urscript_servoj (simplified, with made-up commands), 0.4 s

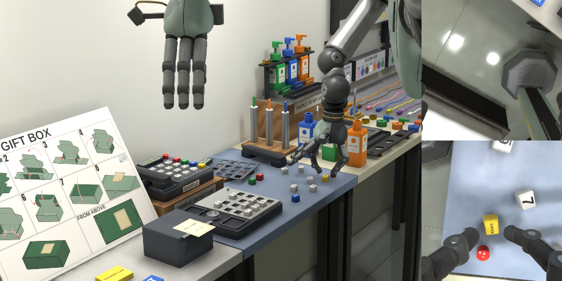R joints 50 86 -100 127 -43 -34 128, 265 -384 38, 9 -2 -100, 98 -19 9, 23, tips 0 -21 145, 23 100 131, 0 20 147, -23 102 129. L joints -18 138 21 102 -73 43 -145, 479 410 472, 0 0 -100, 0 -100 0, 126, tips 0 76 145, 23 -74 147, 0 -74 147, -23 -74 147. Torso joints 822. Base. Camera 262 1490 743, 16 -94 -31, -99 -16 -3
right: servoj([0.8687, 1.4953, -1.7443, 2.2210, -0.7506, -0.5854, 2.2404])
right: rq_move(208)
right: set_thumb([0.000, -0.021, 0.145])
right: set_index([0.023, 0.100, 0.131])
right: set_middle([0.000, 0.020, 0.147])
right: set_ring([-0.023, 0.102, 0.129])
left: servoj([-0.3198, 2.4134, 0.3626, 1.7733, -1.2786, 0.7478, -2.5258])
left: rq_move(0)
left: set_thumb([0.000, 0.076, 0.145])
left: set_index([0.023, -0.074, 0.147])
left: set_middle([0.000, -0.074, 0.147])
left: set_ring([-0.023, -0.074, 0.147])
set_torso([0.822])
set_base([0.000, 0.000, 0.0000])

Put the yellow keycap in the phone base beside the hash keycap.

right: servoj([0.8443, 1.4674, -1.7563, 2.1855, -0.7050, -0.5936, 2.2163])
right: rq_move(229)
right: set_thumb([0.000, -0.016, 0.145])
right: set_index([0.023, 0.103, 0.129])
right: set_middle([0.000, 0.014, 0.147])
right: set_ring([-0.023, 0.102, 0.130])
set_base([0.000, 0.000, 0.0003])
